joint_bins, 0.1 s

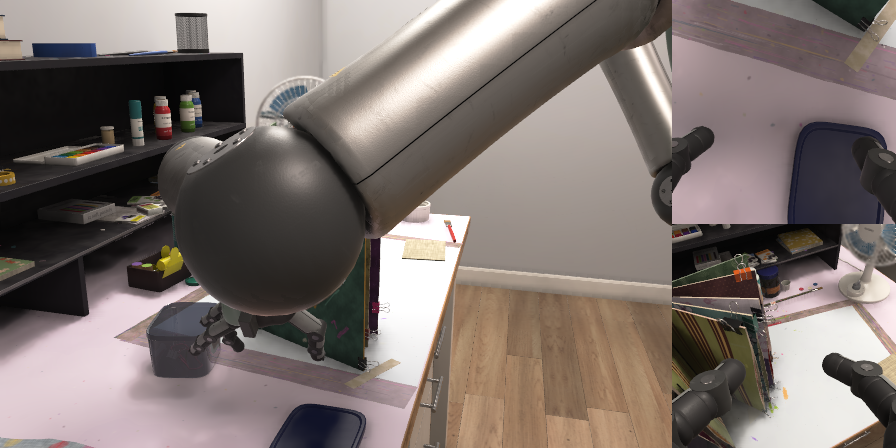R joints 28 -13 2 120 -78 -80 148, 637 -41 1193, 83 33 -44, 38 -93 1, 50, tips 0 -35 145, 23 102 129, 0 33 146, -23 102 129. L joints -10 60 -1 107 -59 -15 141, 464 370 864, 38 -33 -86, -66 -75 0, 91, tips 0 55 145, 23 -103 129, 0 -54 147, -23 -102 129. Torso joints 818. Camera -225 664 1246, 84 -47 -28, -49 -87 0

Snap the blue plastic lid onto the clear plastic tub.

128 128 128 128 128 128 128 101 128 128 128 128 128 128 128 128 128 128 128 128 109 128 137 137 135 127 124 227 128 131 128 128 128 128 128 125 128 128 128 128 128
